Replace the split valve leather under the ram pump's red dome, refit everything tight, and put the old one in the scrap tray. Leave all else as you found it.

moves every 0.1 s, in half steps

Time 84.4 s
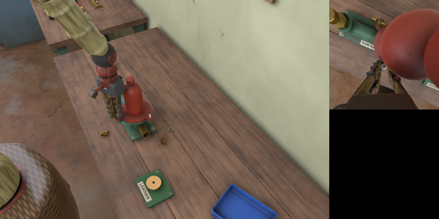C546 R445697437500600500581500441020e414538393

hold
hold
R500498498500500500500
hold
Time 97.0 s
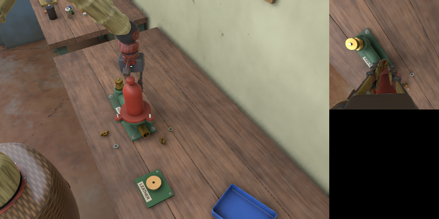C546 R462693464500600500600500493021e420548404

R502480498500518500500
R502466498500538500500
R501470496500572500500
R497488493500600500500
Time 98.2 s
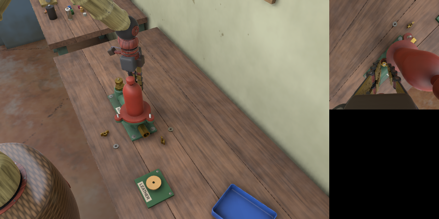C546 R463689464500600500459500409021e419545402

R500496498500620500500
R500496498500620500500
R500496498502618500500
R499496496502618500500
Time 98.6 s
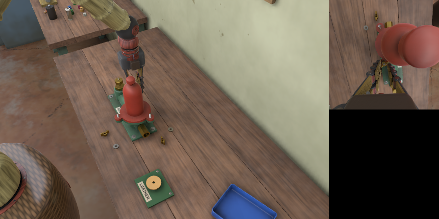C546 R463689464500600500405500469021e419545402

R499498496500620500500
R501500496500610500500
R500514498500556500500
R500526498500494500500
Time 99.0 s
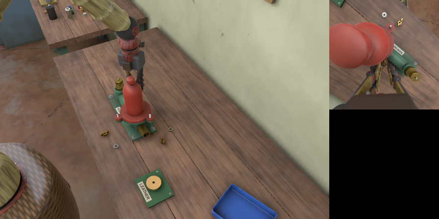C546 R463690464500600500407500536021e420546403

R498522498500436500500
R500506498500400500500
R501496496502382500500
R499494496502380500500
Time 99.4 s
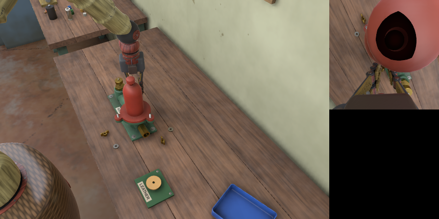C546 R463693464500600500403500478021e420548404

R499494496500380500500
R499496496500380500500
R499496496500380500500
R499496496500380500500
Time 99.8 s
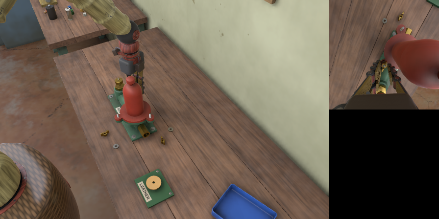C546 R463693464500600500451500413021e420548403

R499496496500380500500
R501496496500380500500
R501498496500382500500
R501498496500380500500
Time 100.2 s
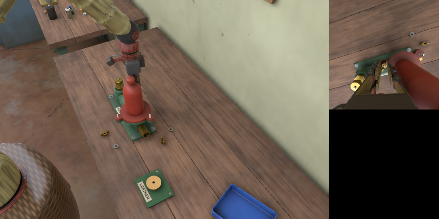C546 R462693464500600500532500405021e420548403

R501498496500380500500
R501496496500380498500
R501496496500380498500
R501494496500390498500
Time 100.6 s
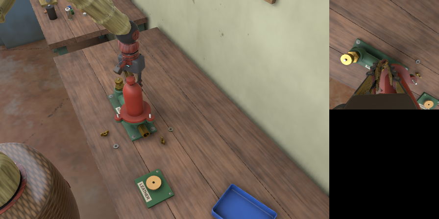C546 R462693464500600500592500461021e420548403

R503480496500444500500
R502466498500506500500
R500470498500566500500
R498486498500600500500
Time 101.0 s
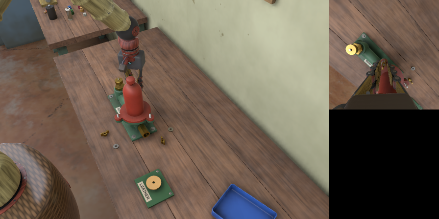C546 R463689464500600500595500467021e419545402

R498496498500616500500
R500496498500620500500
R500496498500620500500
R501496496500620500500
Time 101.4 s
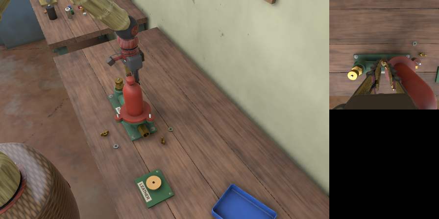C546 R462689464500600500540500408021e419545402

R501496496502620500500
R501496496502620500500
R501496496500620500500
R500498498500620500500
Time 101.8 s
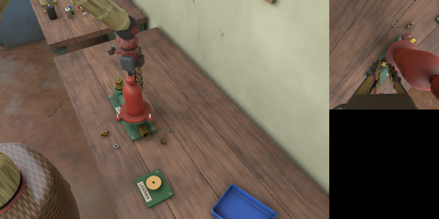C546 R463689464500600500459500409021e419545402

R498498498500618500500
R498498498502618500500
R501496496502620500500
R501496496502620500500
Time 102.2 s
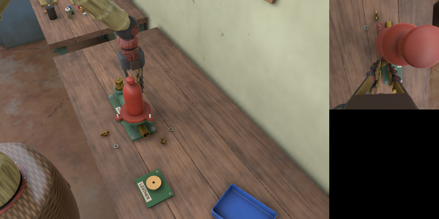C546 R462689464500600500405500469021e419545402

R501496496500620500500
R498500498500610500500
R500512498500556500500
R500526498500494500500
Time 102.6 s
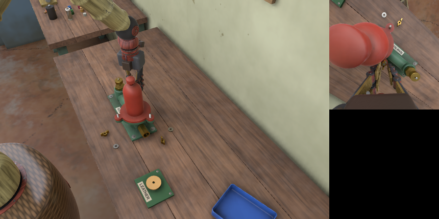C546 R462690464500600500407500536021e419546402

R501522496500434500500
R501508496500400500500
R501496496502384500500
R499494496500380500500
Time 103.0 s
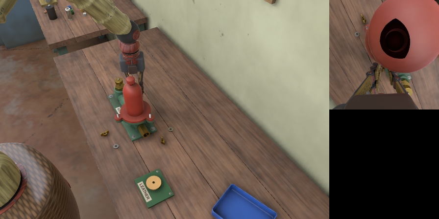C546 R463693464500600500402500478021e420548403

R496494497500380500500
R496496497500380500500
R499496496500380500500
R501498496500380500500
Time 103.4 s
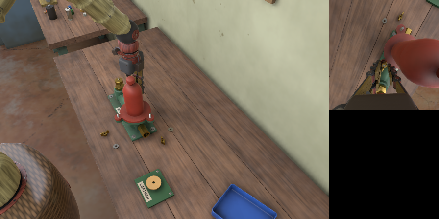C546 R462693464500600500451500413021e420548403

R501498496500380500500
R501496496500380500500
R499496494500380500500
R501496494498380500500
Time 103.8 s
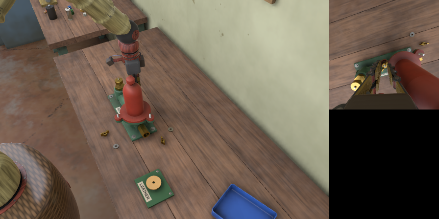C546 R462693464500600501532500405021e420548403

R501496496498380500500
R500496498500380500500
R500496498500382500500
R503496496500388500500
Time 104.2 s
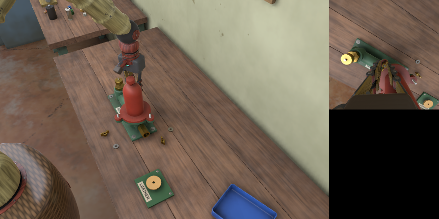C546 R462693464500600500592500460021e420548403

R502496498500426498500
hold
hold
R502496498500500500500
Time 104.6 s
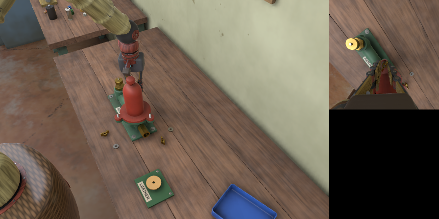C546 R462693464500600500600500492021e420548403

hold
hold
R500480498502518500500
R500466498502540500500
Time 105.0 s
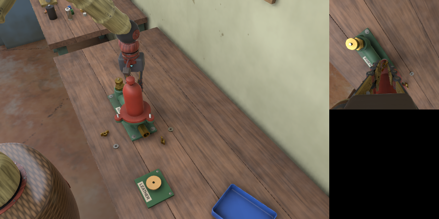C546 R462692464500600500599500489021e420547403

R500468498500572498500
R499486496500600500500
R498496498500616500500
R500498498500620500500
